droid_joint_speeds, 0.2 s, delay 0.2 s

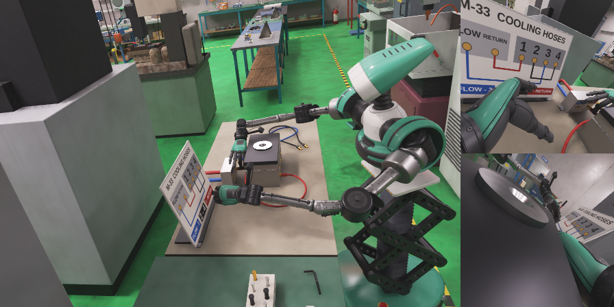R joints 69 54 -55 65 126 -73 -77, 592 -271 53, 10 34 -93, 25 90 36, 10, tips 15 28 126, 21 54 125, 4 51 122, -17 144 99, -38 124 85. L joints 73 24 -56 61 104 -43 14, 685 0 114, -14 -82 -55, -97 22 -9, 96, tips 15 12 123, 21 -106 124, 4 -106 125, -13 -107 122, -28 -104 102. Torso joints 215. Base. Camera 733 1192 880, -5 -89 -45, -98 13 -14

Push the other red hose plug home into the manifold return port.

[0.01, -0.02, 0.00, 0.03, -0.02, 0.02, 0.04, 1.00, 0.000, 0.000, 0.000, 0.000, 0.000, 0.000, 0.000, 0.000, 0.000, 0.000, 0.000, 0.000, 0.000, 0.000, 0.000, 0.00, 0.00, 0.00, 0.00, 0.00, 0.00, 0.00, 0.00, 0.000, 0.000, 0.000, 0.000, 0.000, 0.000, 0.000, 0.000, 0.000, 0.000, 0.000, 0.000, 0.000, 0.000, 0.000, 0.000, 0.000, 0.000, 0.00]
